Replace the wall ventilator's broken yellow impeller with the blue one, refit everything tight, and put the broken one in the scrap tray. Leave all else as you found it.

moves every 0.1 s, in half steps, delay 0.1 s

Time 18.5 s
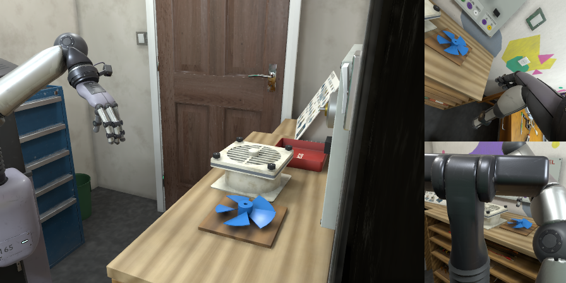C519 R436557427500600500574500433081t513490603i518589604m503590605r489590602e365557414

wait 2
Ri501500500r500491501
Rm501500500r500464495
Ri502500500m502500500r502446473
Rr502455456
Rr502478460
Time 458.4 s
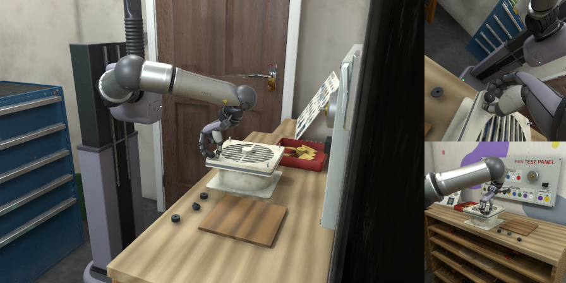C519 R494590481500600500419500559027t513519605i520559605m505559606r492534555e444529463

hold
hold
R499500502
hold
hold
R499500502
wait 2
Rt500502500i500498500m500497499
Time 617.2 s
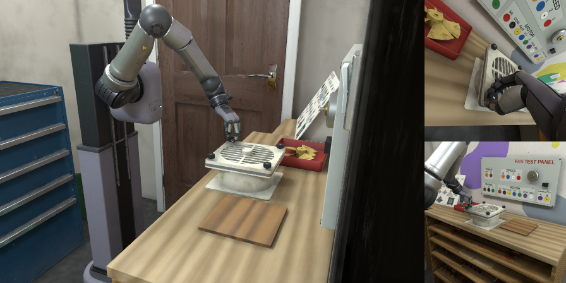C519 R511590520501600501542500409013t512526604i520549604m505555605r491536547e457498502

R497498503500632500500e556536547
R496500505499620502500
R496500505499578502500i500499500m499489495
R496500505502536501500m499490496
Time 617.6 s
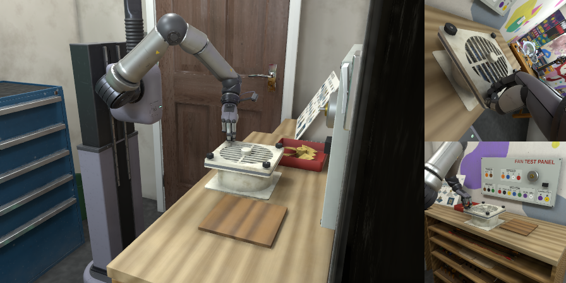C519 R511590520500600500473500404009t513530603i519546604m506555606r491537547e466504509

Ri499497499m499488495
Rt500504499i499498499m499489496
Rt500505499i499497500
Rt500504499i500499500m499493497
R497498503500500500500t500501499i500501500m500498499
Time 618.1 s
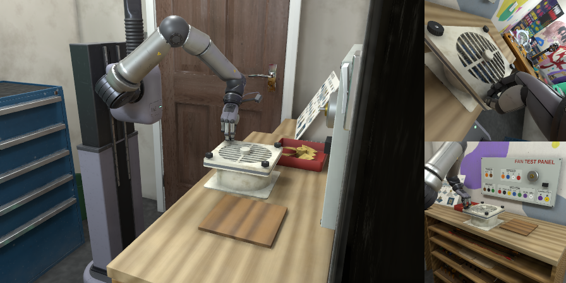C519 R511590520500600500468500405007t514530603i519544604m505554605r491537547e466504510

R497496503t500499500i501503500m500501500
R498492501t500498500i501504501m500502500
R499486502t500497500i501505500m500503499
R500476500t500494500i500508500m500505499r500500501
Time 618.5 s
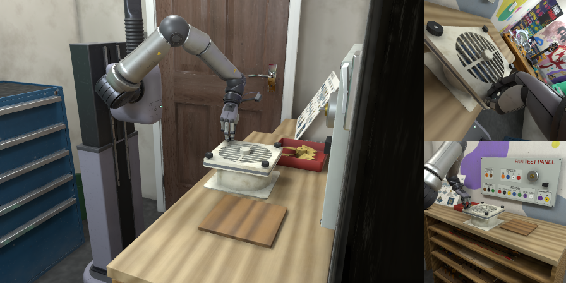C519 R511589520500600500468500405012t514528603i520547604m506557606r491537547e466504510

R496468501500494500500t499484501i500518501m500514499r500499504
R486460506500480500500t499476501i500526502m500520500r501498505e472474488
R474454511500466500500t499471501i500530502m500524500r501498506e459466482
R467450514500458500500t500475499i500523500m500521500e450462480
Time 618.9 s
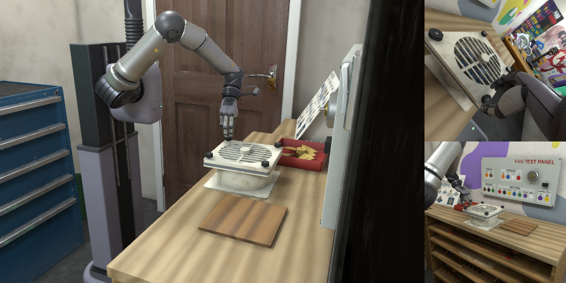C519 R509583521500600500478500402057t513505605i520574606m506577605r492535552e461499508

R463450513500456500500r500499503e445462481
R461450512500456500500i500507498e442464478
R459452512500456500500e439466473
R456454510500456500500r500500501e438470470
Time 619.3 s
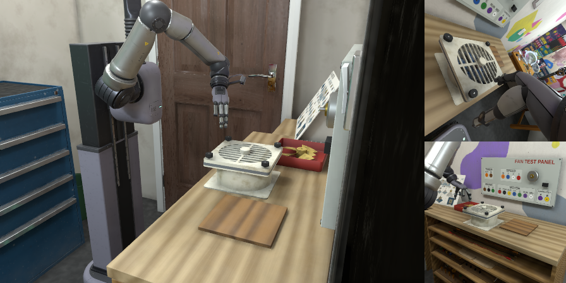C519 R502574523500600501505501400081t513490603i520588604m506590605r492534555e451493504

R454454510500458500500e434476467
R452454509500458500500e434482461
R452454509500456500500e440496446
R450456509500456500500e447508436
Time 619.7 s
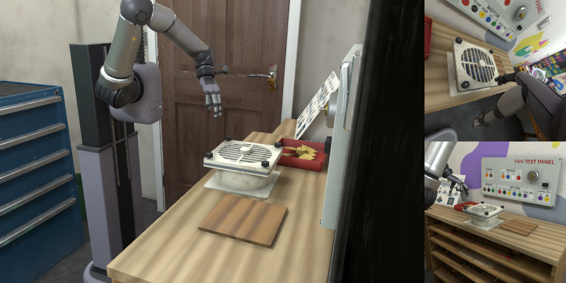C519 R494566525500600501532501405081t513490603i520589604m506590605r492534556e439489497

R450456507498456499500e453520429
R452456507498456499500e457526430
R459460507500462500500e463528438
R474474505500476500500e478520461
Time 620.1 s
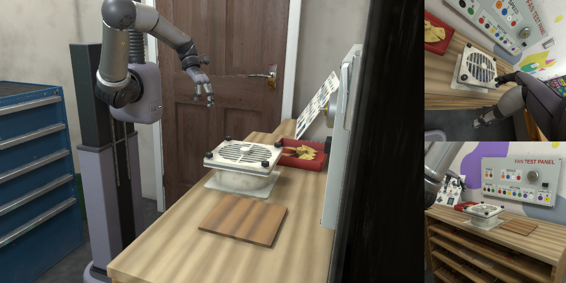C519 R485558526501600500556500417081t513490603i520589604m506590605r492534556e431493485

hold
hold
R501498502499500502500
hold
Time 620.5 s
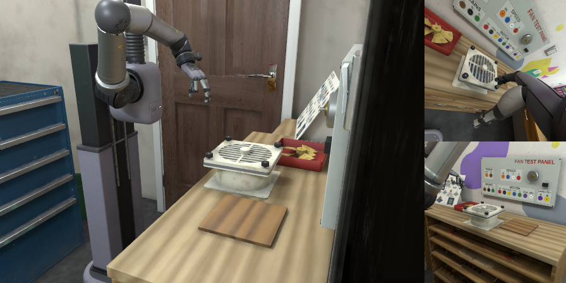C519 R483557526501600500560500420081t513490603i520589604m506590605r492534556e430494482

hold
R499500502
hold
hold
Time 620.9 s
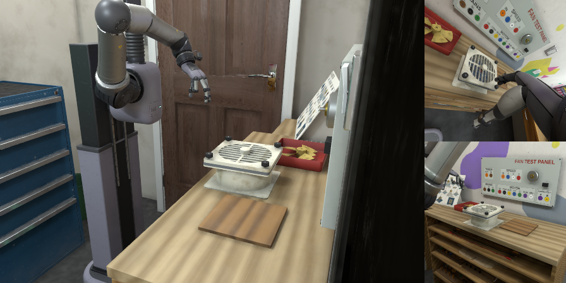C519 R483557526500600500560500420081t513490603i520589604m506590605r492534556e430494483

hold
hold
hold
hold
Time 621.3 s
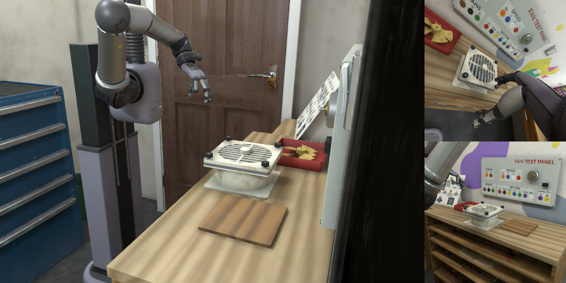C519 R483557526500600500560500420081t513490603i520589604m506590605r492534556e430494483

hold
hold
hold
hold
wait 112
done
